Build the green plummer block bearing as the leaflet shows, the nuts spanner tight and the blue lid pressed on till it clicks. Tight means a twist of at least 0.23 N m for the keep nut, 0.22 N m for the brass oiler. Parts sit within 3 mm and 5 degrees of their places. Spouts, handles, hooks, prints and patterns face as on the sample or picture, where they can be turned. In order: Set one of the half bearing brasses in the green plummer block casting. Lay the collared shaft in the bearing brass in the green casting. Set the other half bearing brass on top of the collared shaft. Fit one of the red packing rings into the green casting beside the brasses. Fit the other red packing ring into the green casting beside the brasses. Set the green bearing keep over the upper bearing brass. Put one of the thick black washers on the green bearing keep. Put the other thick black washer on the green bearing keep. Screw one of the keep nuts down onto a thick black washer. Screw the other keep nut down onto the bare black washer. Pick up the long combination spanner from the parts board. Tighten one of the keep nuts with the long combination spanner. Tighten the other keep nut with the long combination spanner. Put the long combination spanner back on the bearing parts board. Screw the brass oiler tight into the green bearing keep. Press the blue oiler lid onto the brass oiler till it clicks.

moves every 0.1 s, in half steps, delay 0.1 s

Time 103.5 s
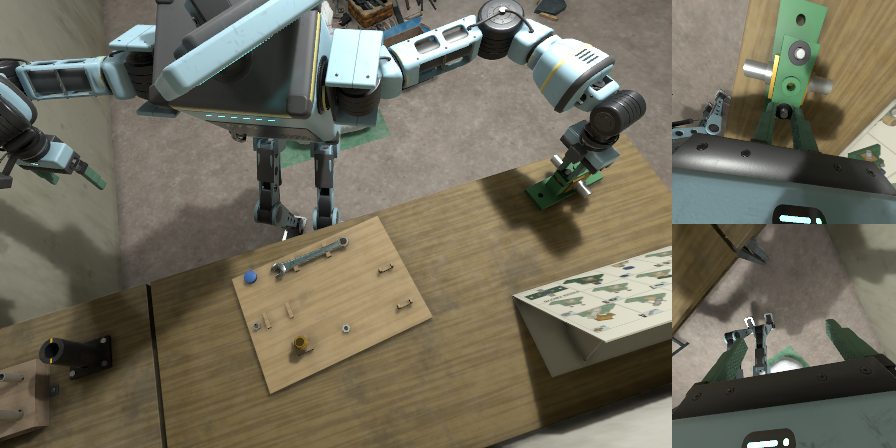C565 R340684366500600500401500516110e294659421 L628720380500600500543500410023e579661440

hold
hold
L500502500500500500510
L500502500500500500509
hold
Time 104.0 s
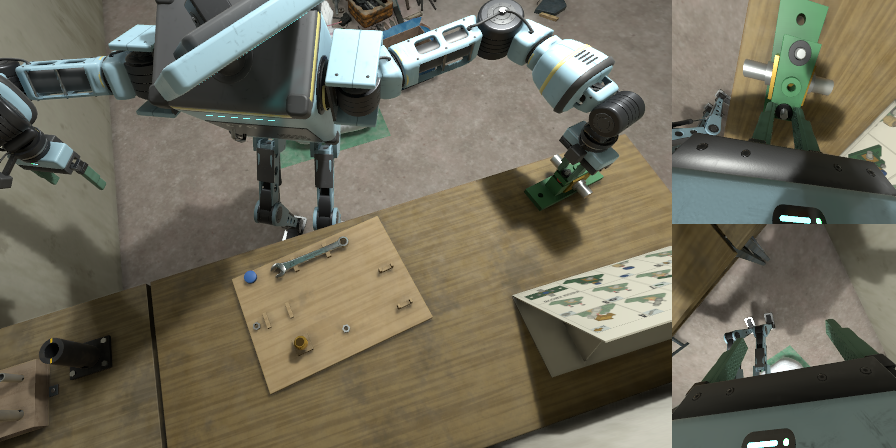C565 R340684366500600500401500516110e294659421 L628721380500600500543500410032e579661440

hold
L500490500
L500470500
L484454488
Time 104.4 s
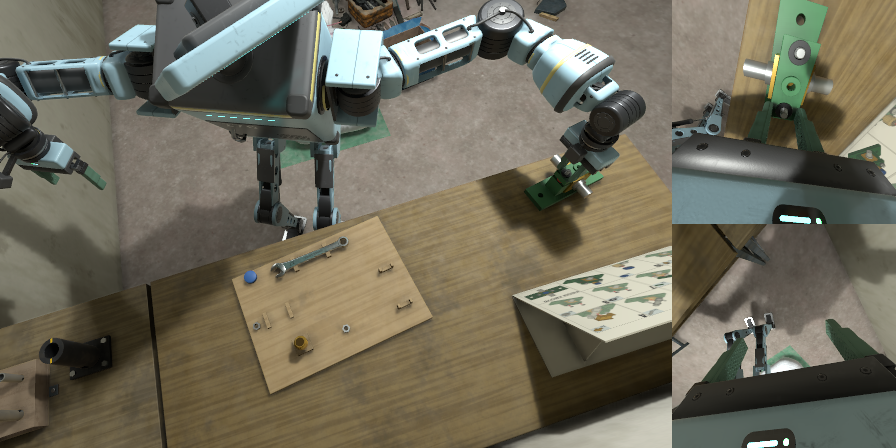C565 R340684366500600500401500516110e294659421 L628719380500600500543500410032e579661440

L453448472500502500500
L424462454500506500500e499494501
L404486439500508500500e502502494
L395504431500508500500e506502484
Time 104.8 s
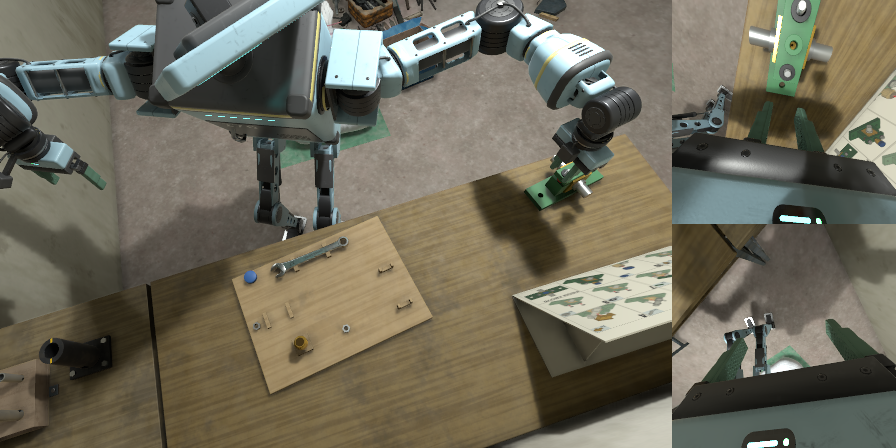C565 R339684366500600500401500516110e294659421 L616710372500600500541500409032e578658441

L393512431500506500500e510502474
L393512431500506500500e512504465
L391510430500508500500e515506450
L393510431500508503500e516510442
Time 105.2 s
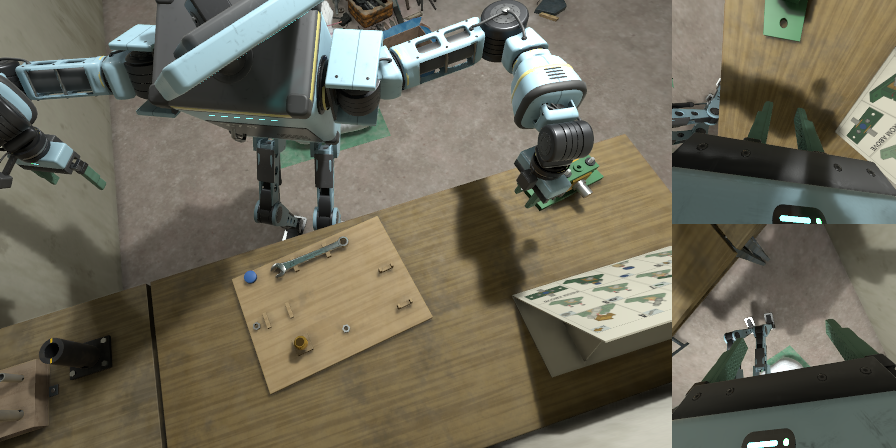C565 R340684366500600500401500516110e294659421 L592713357501600500536500407032e580659436

L393510431500506503500e516512431
L393510431500506500500e514514421
L393510431500508500500
L393510431499508501500
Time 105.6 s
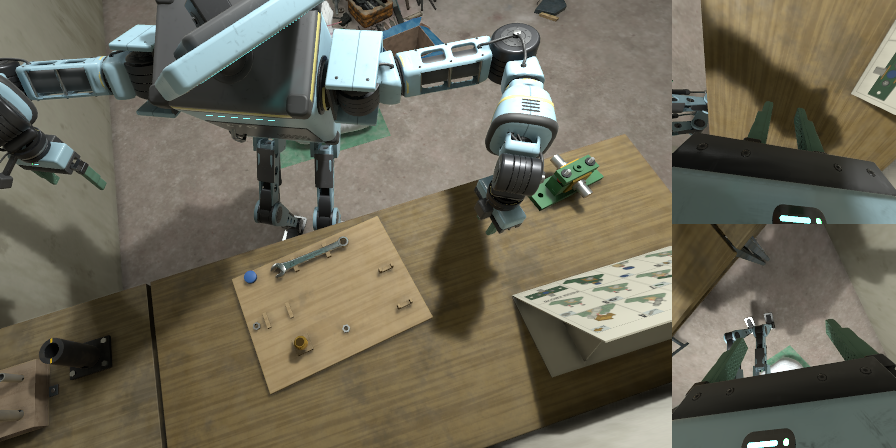C565 R340684366500600500401500516110e294659421 L568715342501600500531500405032e583661421

L393510431499506501500
L395510431499506501500
L395510431500508500500
L391510430500508500500
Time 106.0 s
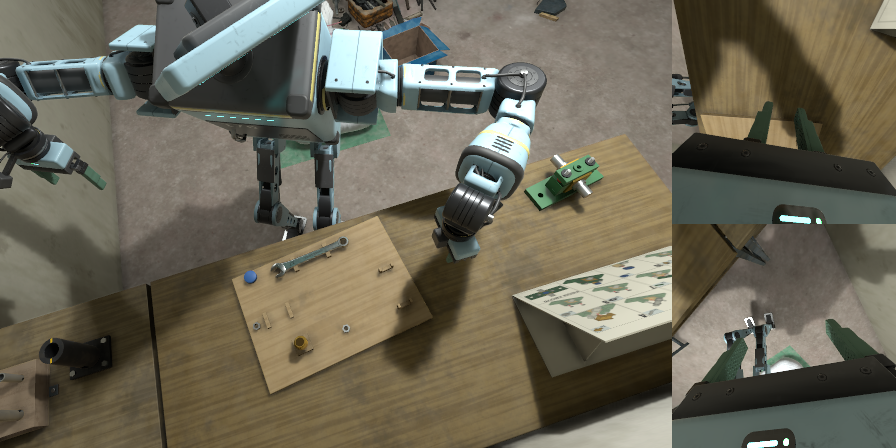C565 R340684366500600500401500516110e294659421 L545717327500600500526500403032e583666398

L391510430499506501500e461530385
L393510431499506501500e449524388
L394508430500508500500e438522389
L395510431500508500500e429518394
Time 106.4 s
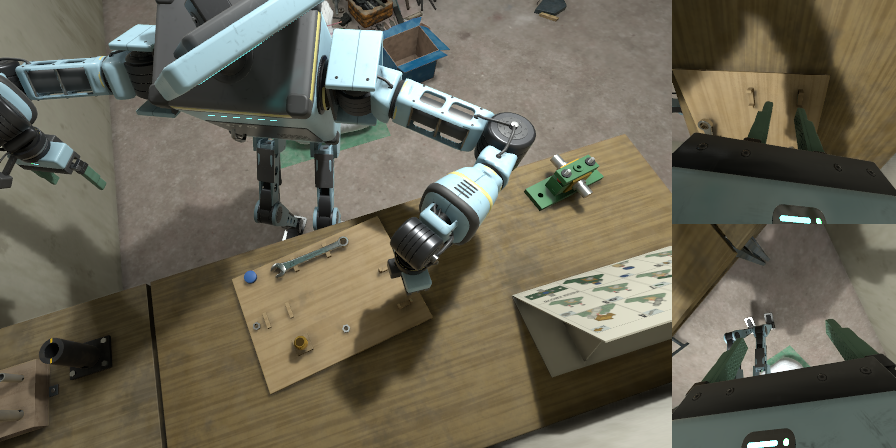C565 R340684366500600500401500516110e294659421 L520719312500600500521500402032e574673372

L391510430499506501500
L394510433499506501500
L400514435499506501500
L422528449499506499500
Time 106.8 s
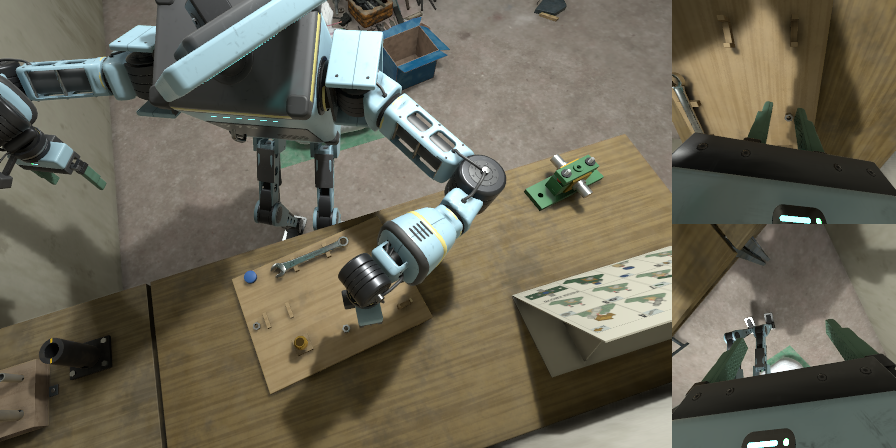C565 R340684366500600500401500516110e294659420 L497721297500600501516501401032e557677350

L451548470
L479558487499502501500
L496554496
L500538497
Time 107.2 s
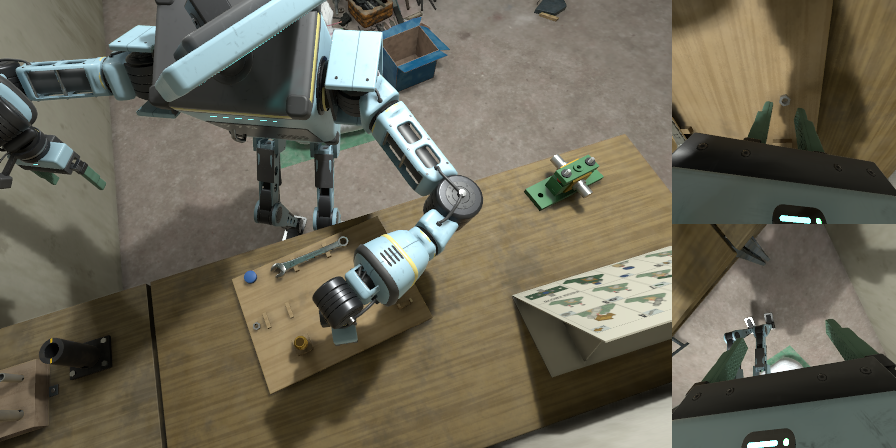C565 R340684366500600500401500516110e294659420 L488731291500600500513500401032e546682342

hold
L500502500
hold
hold
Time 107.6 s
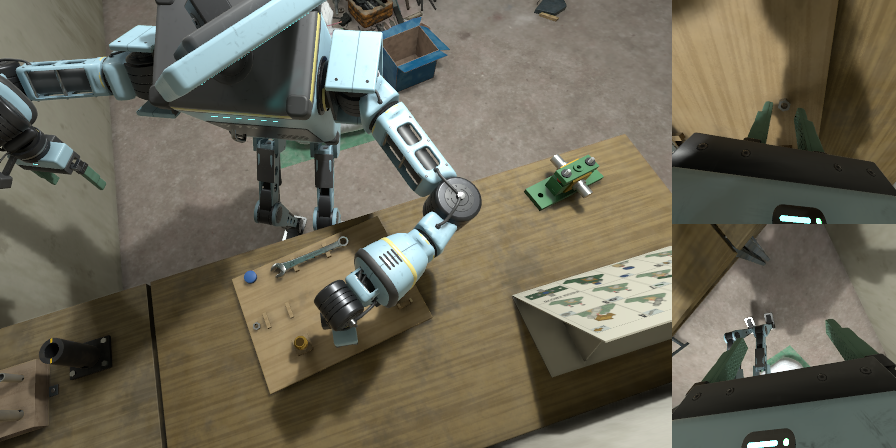C565 R339684366500600500401500516110e294659420 L488735291500600500513500401032e546684343

L500512500
L500522500
L500524500
L500522500
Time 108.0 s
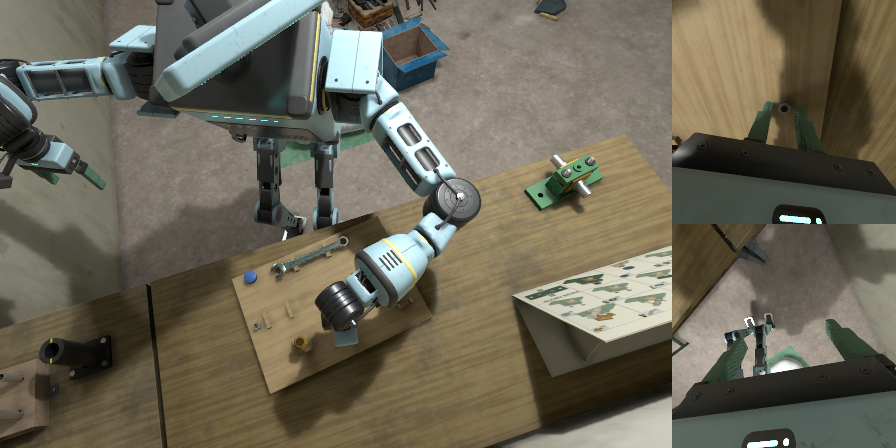C565 R340684366500600500401500516110e294659420 L488738291500600500513500401032e546685343

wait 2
L500500500
hold
L500500500500500500478
hold
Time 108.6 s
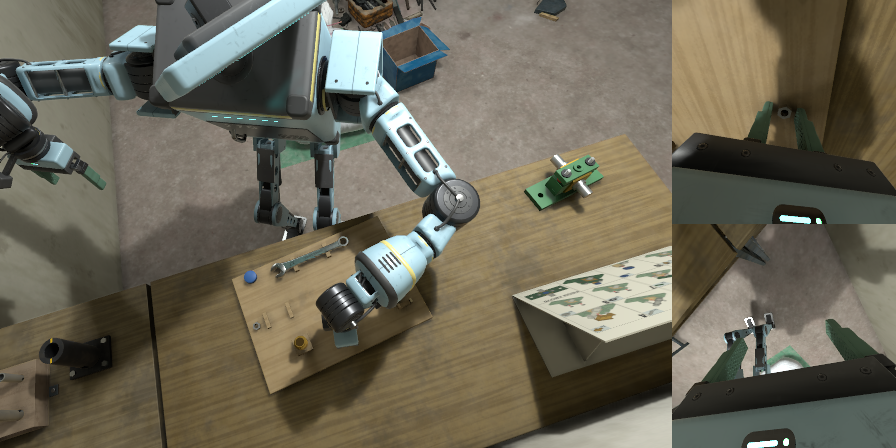C565 R340684366500600500401500516110e294659420 L488740291500600500513500401032e546686343

hold
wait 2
L500500500500500500493
L500498500
L500480500e501484499
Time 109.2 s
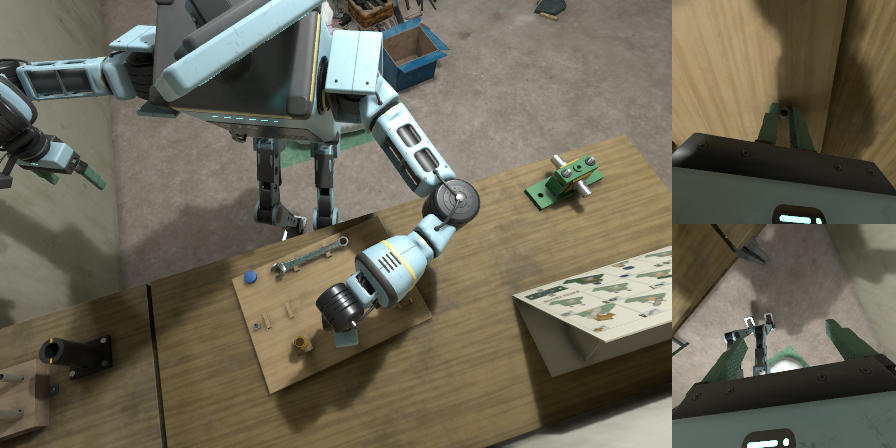C565 R340684366500600500401500516110e294659420 L488740291500600500513500401016e546686343

L501456501
L506424502
L515408510500496500500
L549424530500486500500
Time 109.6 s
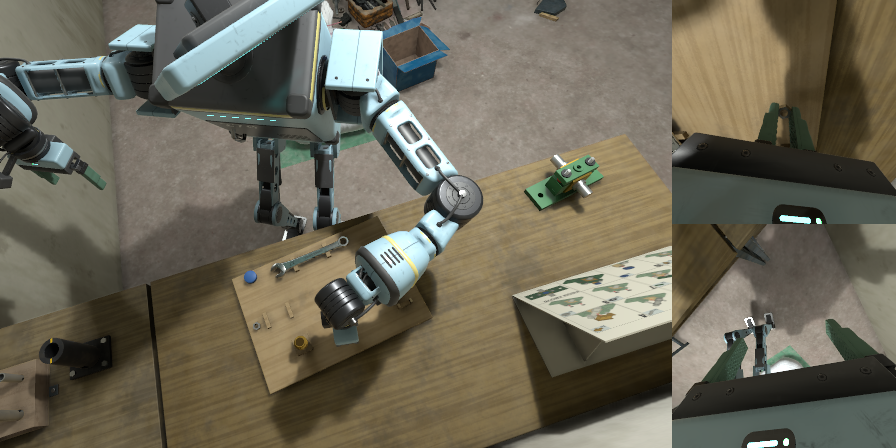C565 R340684366500600500401500516110e294659421 L488731291500600500513500401016e547682343

L585456552501478499500
L603480565501480499500
L607490569500484500500e589482592
L606496567501484501500e581480599
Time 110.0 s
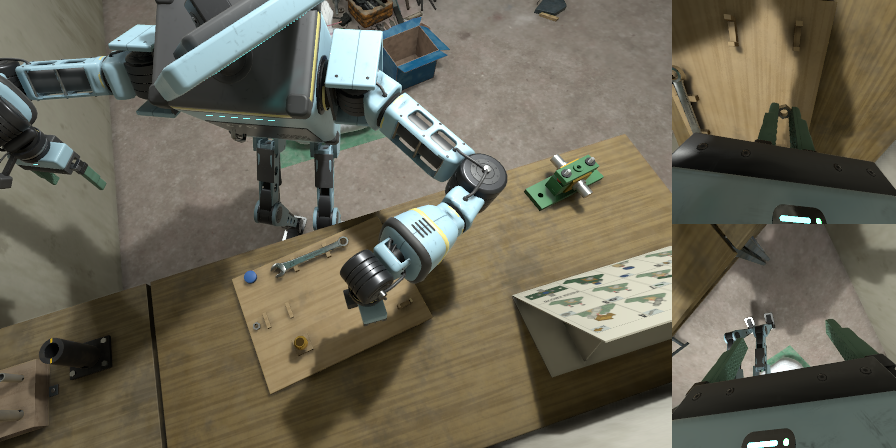C565 R340684366500600500401500516110e294659421 L504719301500600499525499403016e560677354

L606496567503480500500e573480605
L606496567501476499500e563478610
L609494567500474500500
L609496567500470500500
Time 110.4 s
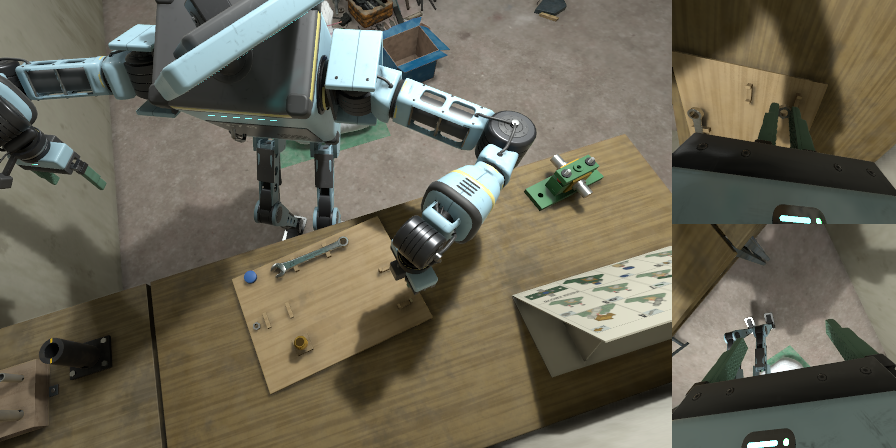C565 R340684366500600500401500516110e294659421 L528718316500600499540500408016e576672376

L606496567501466499500
L606494567501464499500
L606494565500462500500e510474606
L607494566501460501500e503478605
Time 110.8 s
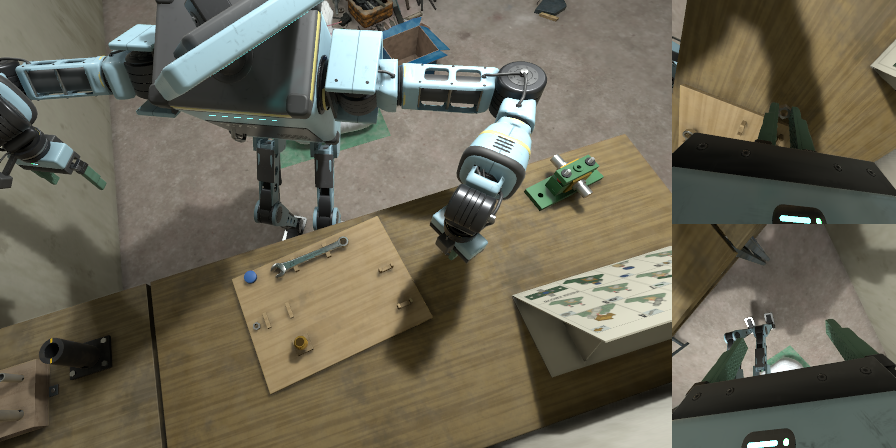C565 R340684366500600500401500516110e294659421 L552717330500600500561499421016e583665402

L607494566500458500500e496480595
L606494567500456500500
L604494566500456500500
L607494566501456499500
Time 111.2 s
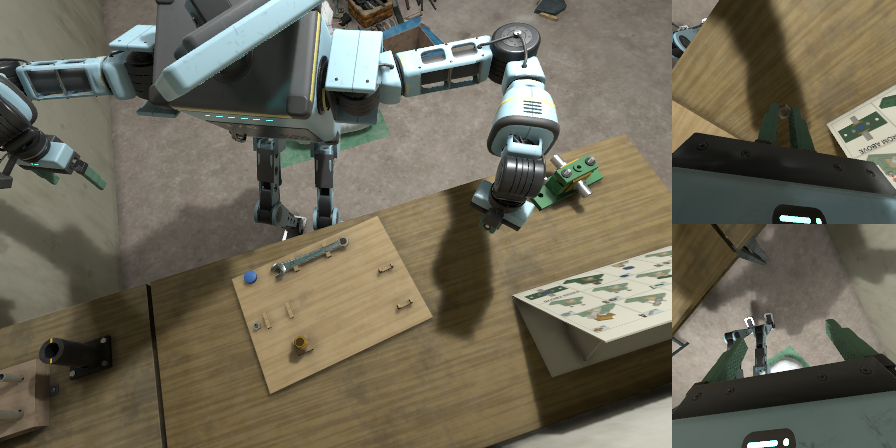C565 R340684366500600500401500516110e294659421 L575716345500600499583500444016e583660423

L607496566501456499500e487492550
L607494566500454500500e488498543
L607494566500454500500e488496538
L607494566500454500500e492496525
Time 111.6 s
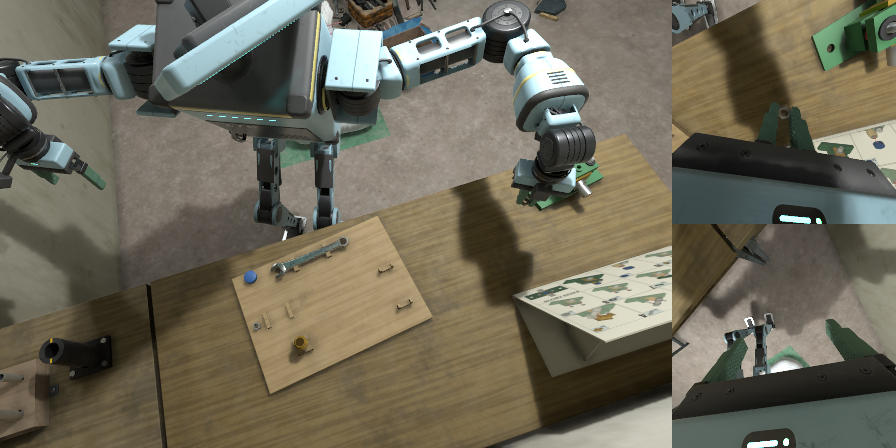C565 R340684366500600500401500516110e294659421 L599714360500600500597500476016e580658435

L609494564500454500500
L610494566501454499500
L607496566501452499500
L604496563500452500500
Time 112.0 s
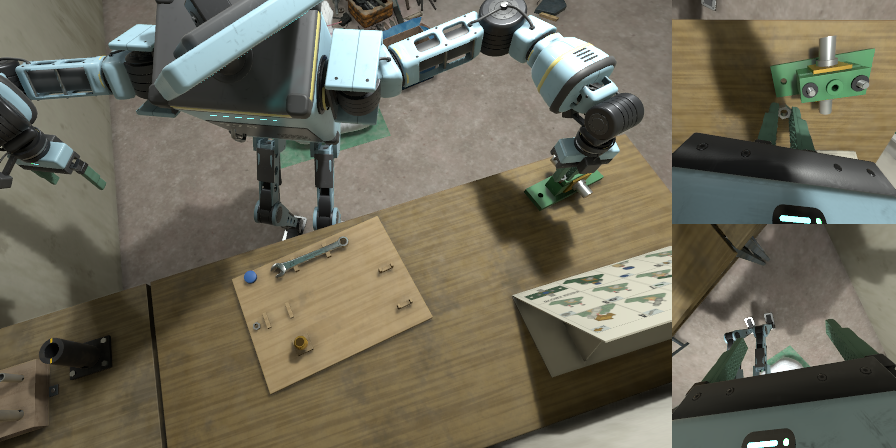C565 R340684366500600500401500516110e294659421 L623713374499600500599501511016e579657438

L594498557501454499500
L566510540501468499500
L535520518500486497500
L514516505
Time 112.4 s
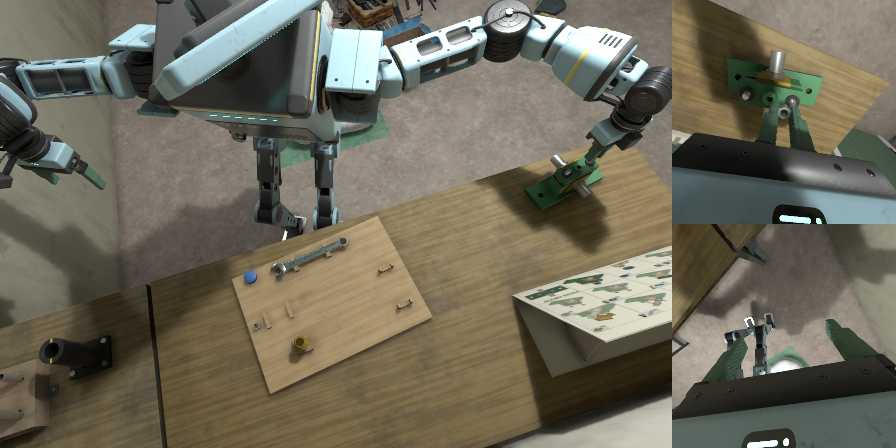C565 R340684366500600500401500516110e294659421 L642713387499600500591501542016e580658433

hold
L501500499500500500500
hold
hold
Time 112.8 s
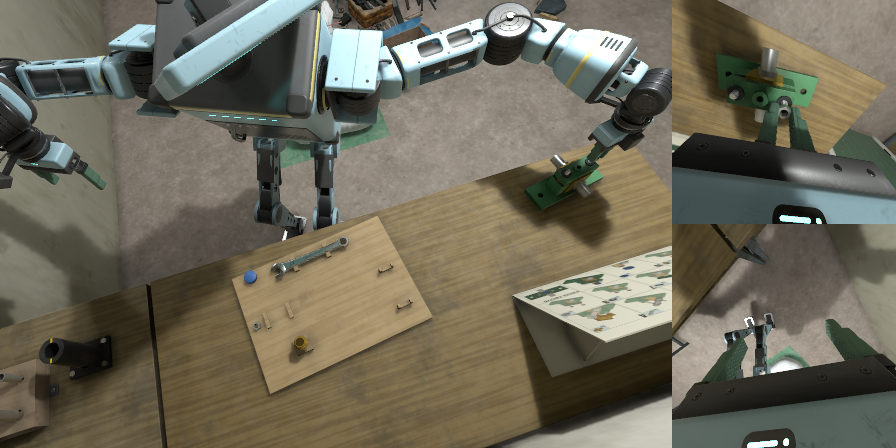C565 R340684366500600500401500516110e294659421 L644715387500600500590500543016e581658433

hold
L499504501
L500506503
L501508501
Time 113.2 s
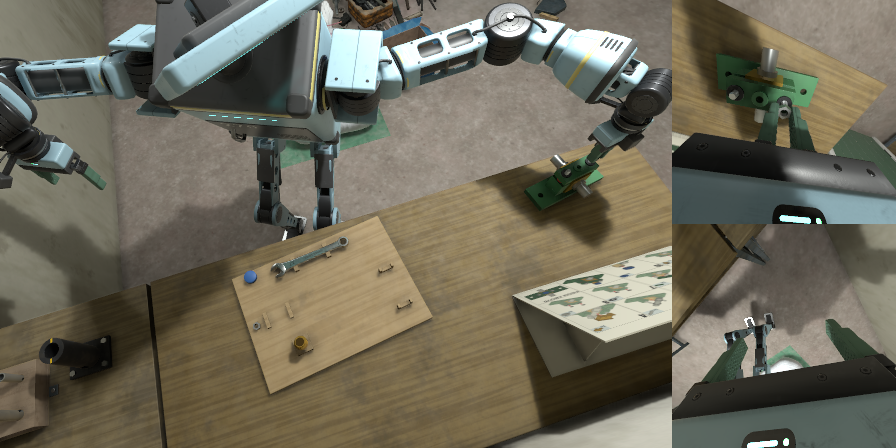C565 R340684366500600500401500516110e294659421 L644716387500600500590500543016e581659433

L500510500
L500510500
L500500500
hold
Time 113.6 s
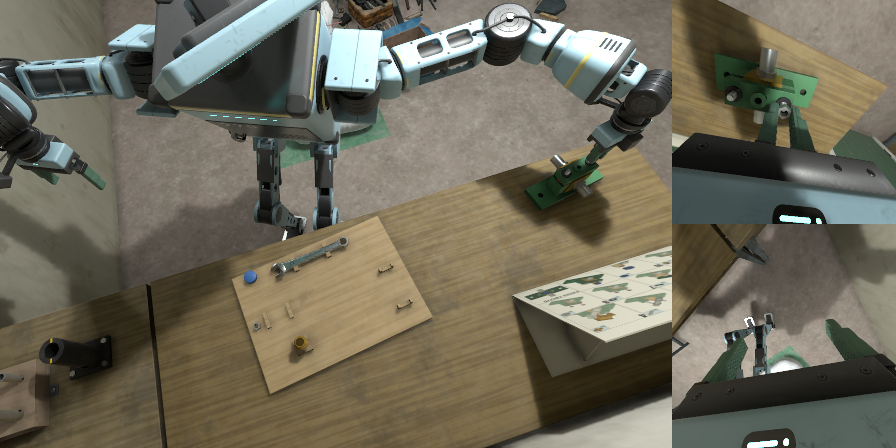C565 R339684366500600500401500516110e294659421 L644717388500600500590500543016e581659433

hold
hold
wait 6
L499500501
L499502501
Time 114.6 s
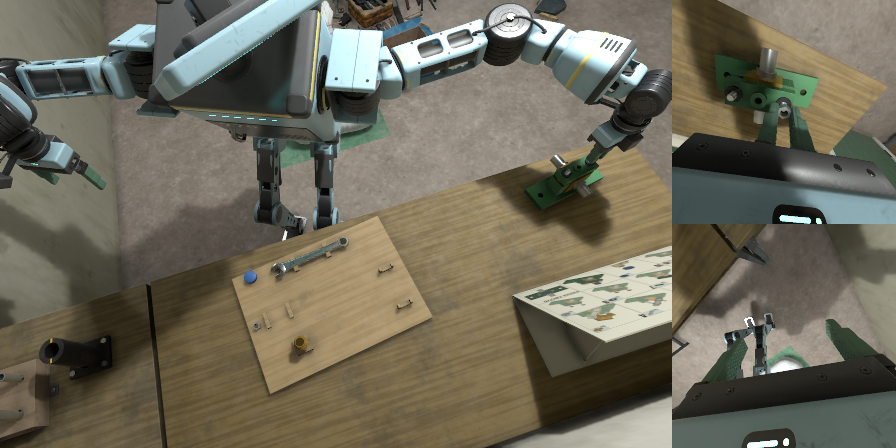C565 R340684366500600500401500516110e294659421 L644717388500600500590500543016e581659433

L500508500
L500510497
L500512497
L501510499
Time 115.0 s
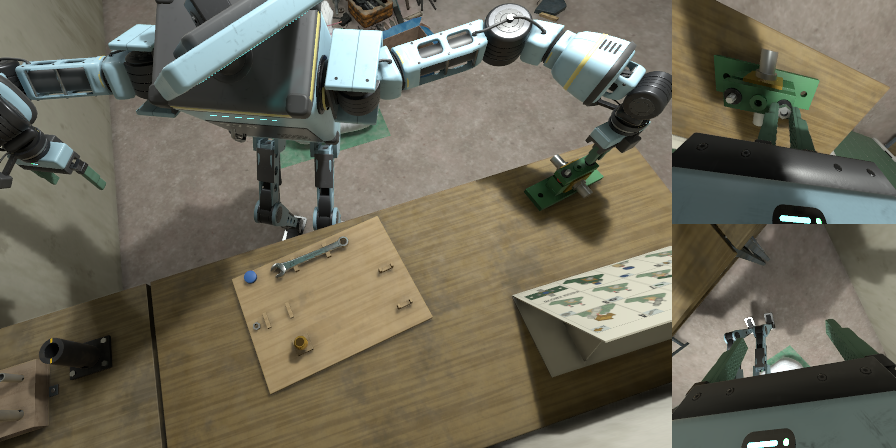C565 R339684366500600500401500516110e294659421 L644718388500600500590500544016e581659433

hold
hold
hold
L501508499500546500500
L501508499500594500500
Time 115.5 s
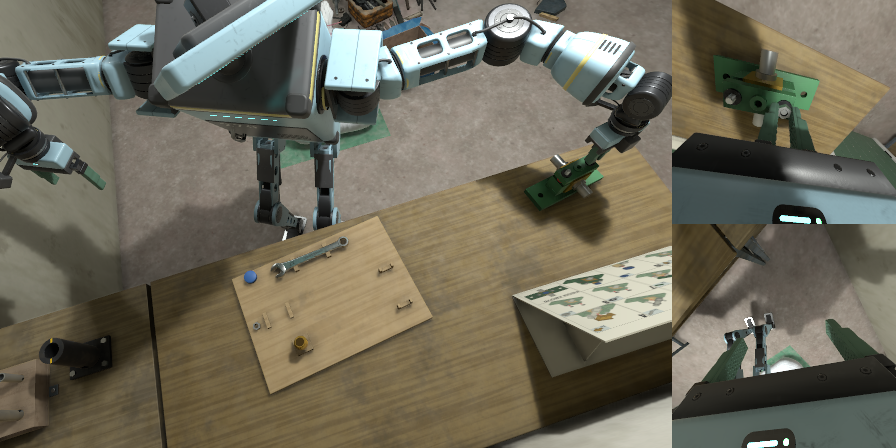C565 R339684366500600500401500516110e294659421 L644718388500600500590500544016e581659433

L501508499500612500500
L501508499500616500500
L501508499499614499500
L501508499499614499500
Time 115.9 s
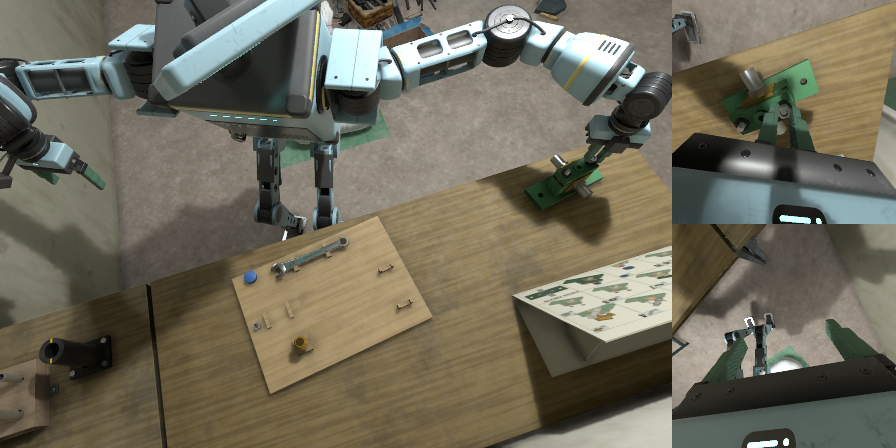C565 R339684366500600500401500516110e294659421 L644718388500600500595500469016e581660433

L501508499500614500500
L501508499500614500500
L501508499500614500500
L501508499501614499500
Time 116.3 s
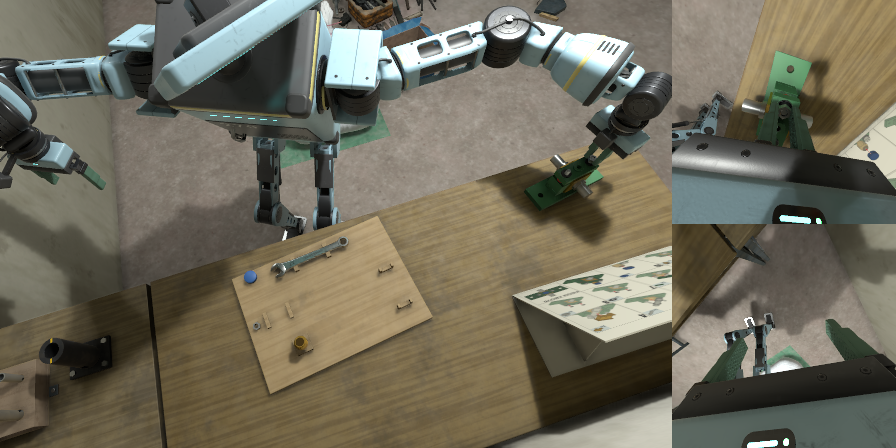C565 R339684366500600500401500516110e294659421 L644718388500600500540500408016e581661433

L501508499499612499500e499512504
L501508499499614499500e499512504
L501508499500616500500e499508501
L501508499500614500500e500506500
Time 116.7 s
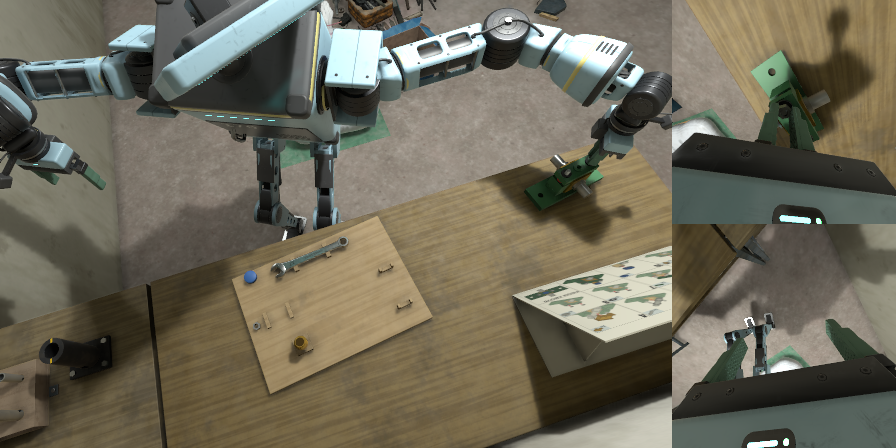C565 R339685366500600500401500516110e294659421 L644718388500600500458500409016e581662433

L501508499501614499500e499504501
L501508499501616499500e499506501
L503508500500614500500e499508501
L503508500500614500500
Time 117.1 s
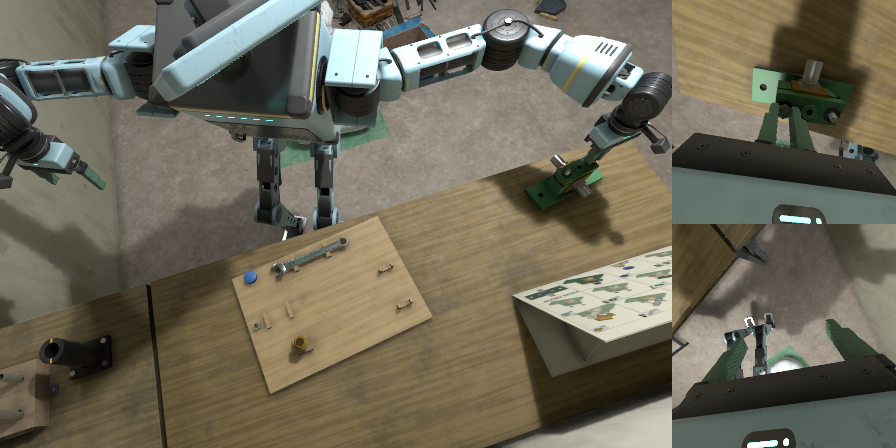C565 R339685366500600500401500516110e294659421 L644718388500600500404500472016e581663433

L503508500500614500500
L501508499500614500500
L501508499499614499500
L503508500499614499500
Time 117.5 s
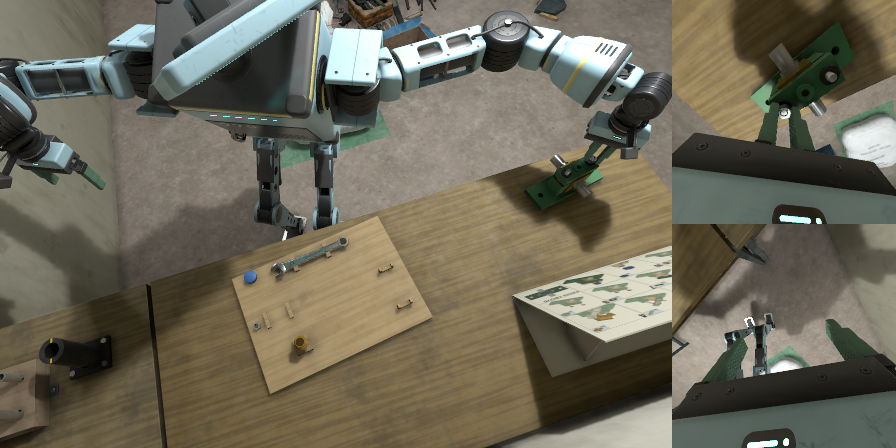C565 R339685366500600500401500516110e294659421 L644718388500600500415500553016e581664433

L503508500499614499500
L503508500501614499500
L501508499501614499500
L501508499499606499500
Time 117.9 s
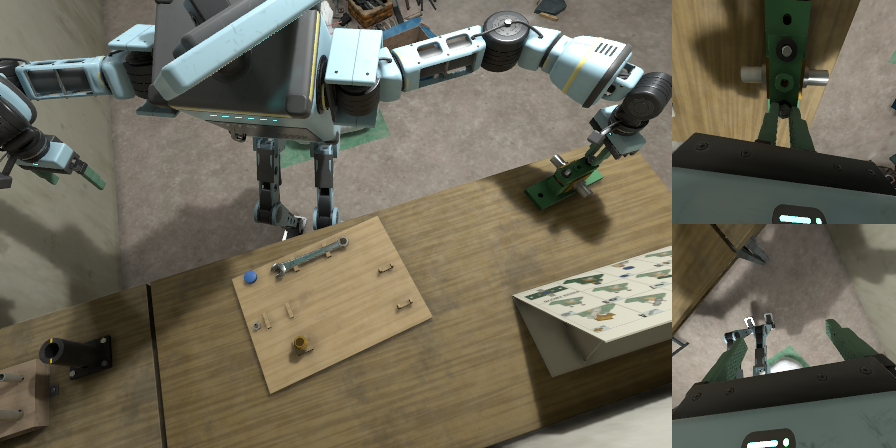C565 R339685366500600500401500516110e294659421 L644718388500600500485500599016e581664433

L503508500499568499500
L503508500500524500500
hold
hold
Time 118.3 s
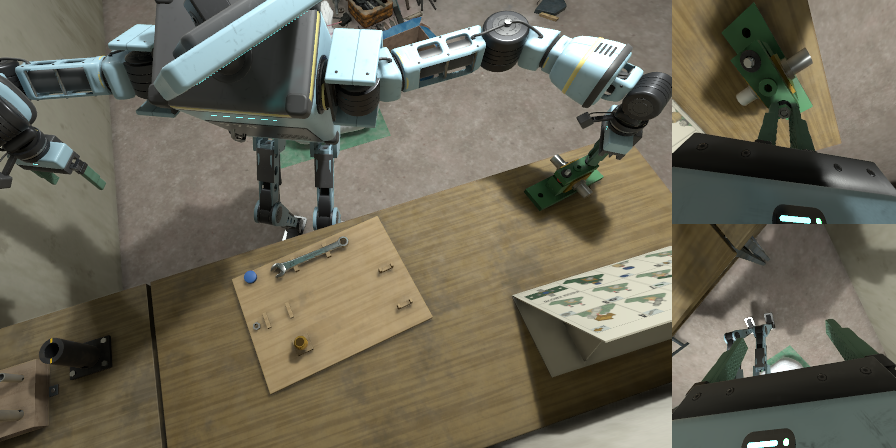C565 R339684366500600500401500516110e294659421 L644718388500600500534500594016e581664433

L503502500
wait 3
L500500500
hold
hold
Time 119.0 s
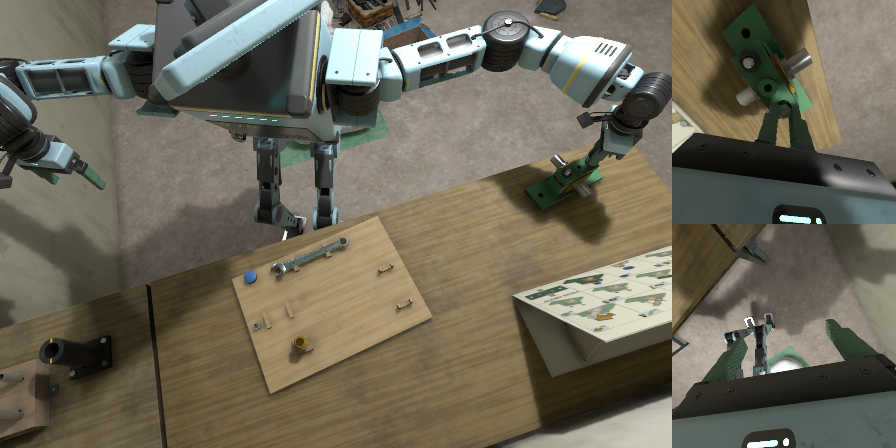C565 R340684366500600500401500516110e294659421 L644718388500600500535500594016e581664433

hold
L500500500500500500510
hold
hold
L501502499500470500500
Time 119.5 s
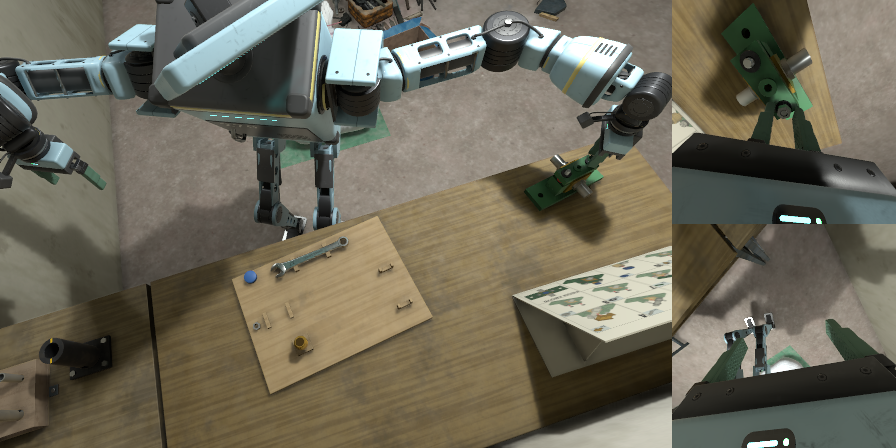C565 R340684366500600500401500516110e294659421 L644718388500600500534500594026e581664433

L501506499500424500500
L501506501500394500500
L501502501500384500500
L500500500500384500500
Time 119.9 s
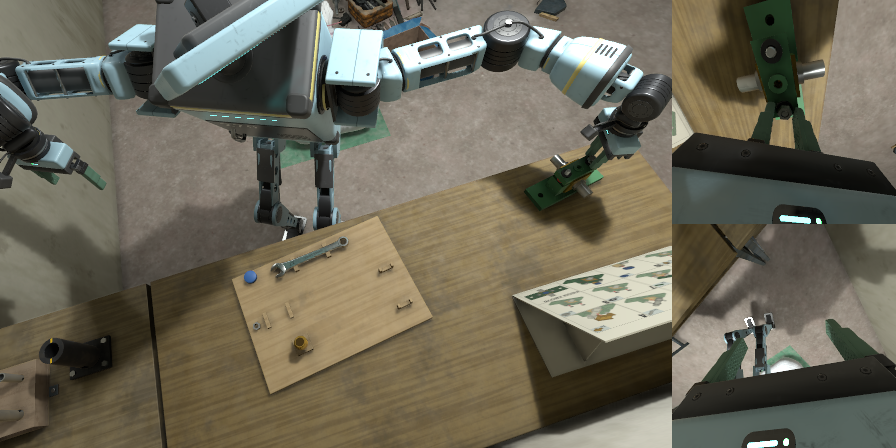C565 R340684366500600500401500516110e294659421 L644719388500600500487500599026e581663433

L499498499500384500500
L500498500499384501500
L500500500499384501500e501500499
L500500500501384501500
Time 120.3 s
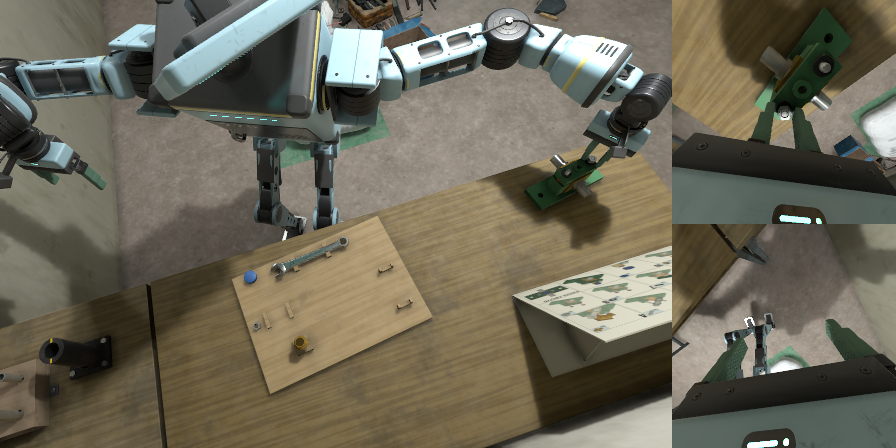C565 R340684366500600500401500516110e294659421 L644719388500600500416501554026e581662433

L499500499501384501500
L500500500500384500500
L500500500499384501500
L500498500499386501500e499500501
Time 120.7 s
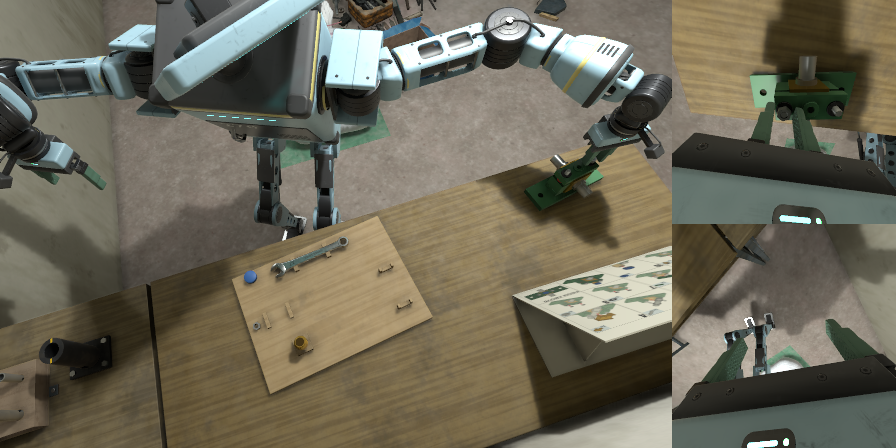C565 R340684366500600500401500516110e294659421 L644719388500600500405500470026e581661433

L500500500500384500500
L500500500500382500500
L500500500501384501500
L499498499499386501500
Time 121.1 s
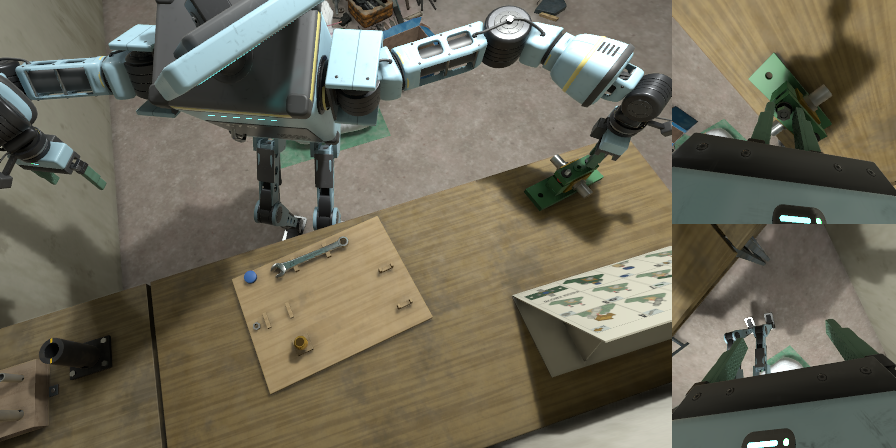C565 R340684366500600500401500516110e294659421 L644719388500600500462500407026e581660433

L500498500499386501500
L500500500500386500500e500500500
L500500500500386500500
L500500500500384500500
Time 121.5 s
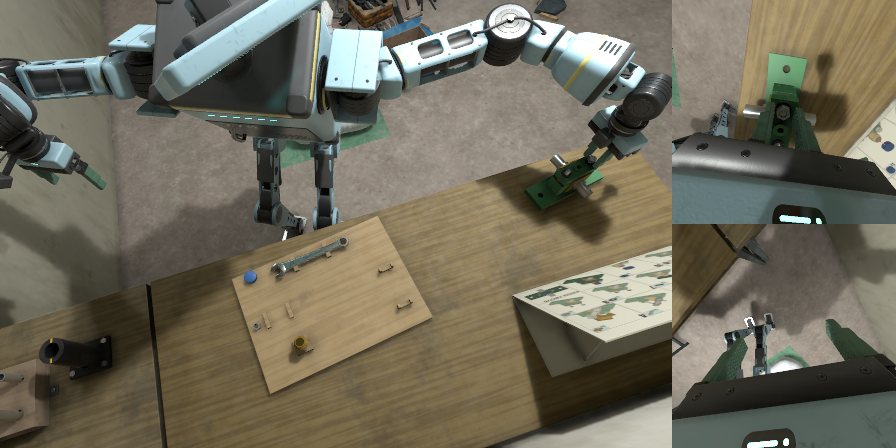C565 R340684366500600500401500516110e294659421 L644719388500600500546500411026e581659433

L499498501499384501500
L499500499499386501500
L500500500500386500500
L500500500501414501500
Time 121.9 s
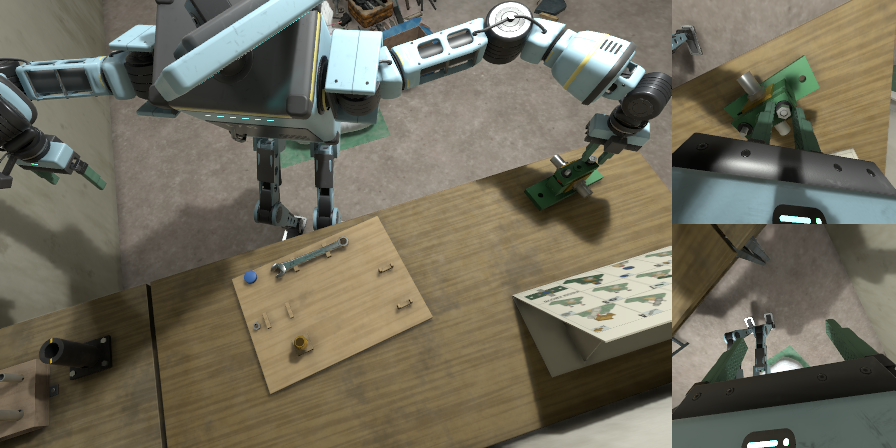C565 R340684366500600500401500516110e294659421 L644719388500600499598500478026e580658433

L500500500500462500500
hold
L500500500500500500500
hold
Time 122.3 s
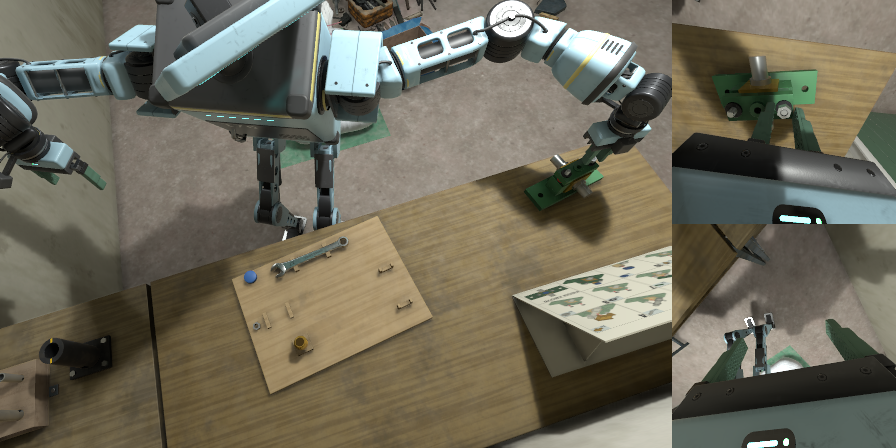C565 R340684366500600500401500516110e294659421 L644719388500600500599500517026e580656432

hold
hold
L500500500500500500484
hold
hold
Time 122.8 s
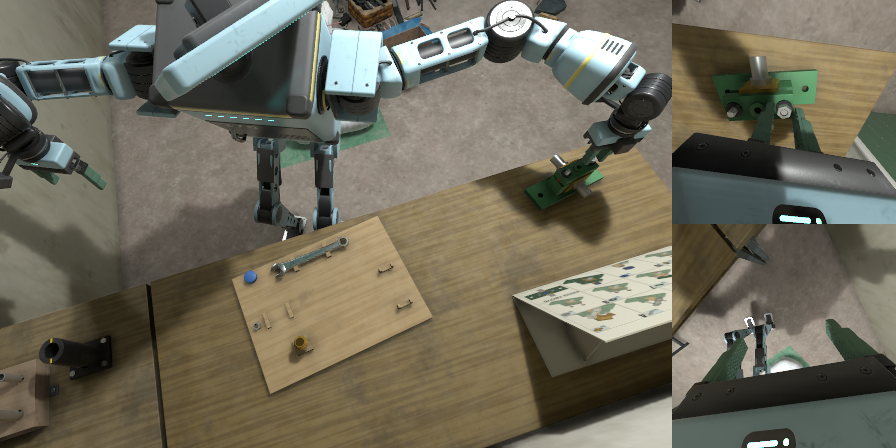C565 R340684366500600500401500516110e294659421 L644719388500600500599500517019e580656432

hold
L500500500500512500500
L500500500500554500493
L500500500500594500500
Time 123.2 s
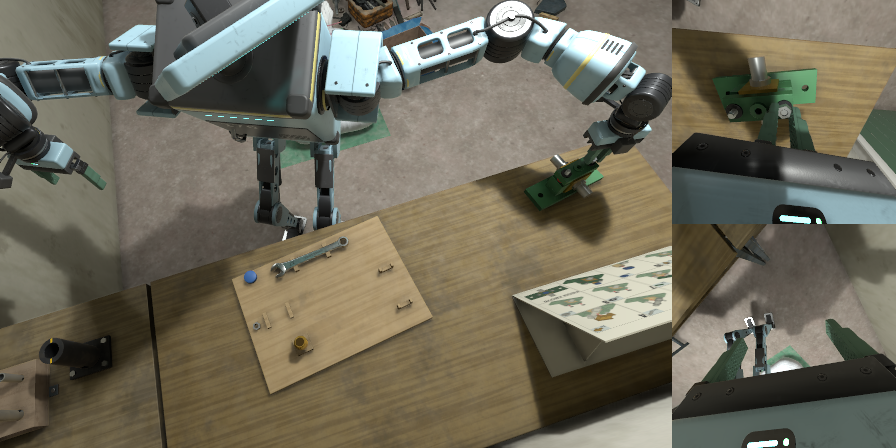C565 R340684366500600500401500516110e294659421 L644719388500600500600500508016e580657432

L500500500500612500500
L501500501500614500500
L501500501499614499500
L503500500499614499500
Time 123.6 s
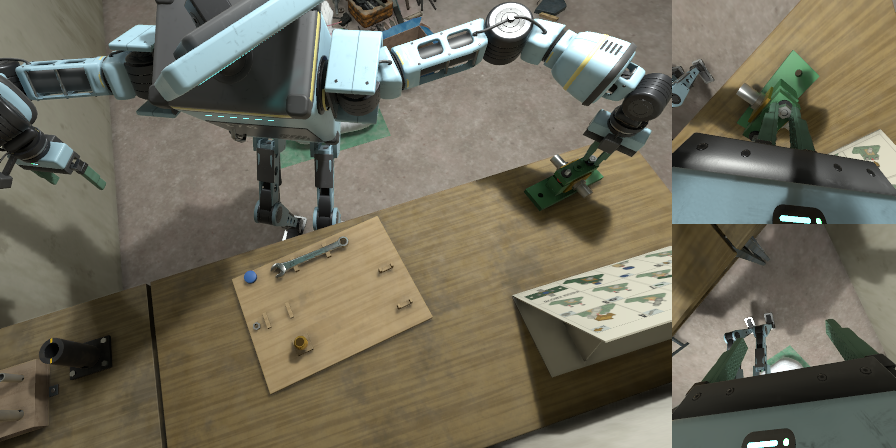C565 R339684366500600500401500516110e294659421 L644719388500600500573500432016e581658432

L503500500500616497500
L503500500500616497500e502514504
L503500500499618499500
L504500498499610499500
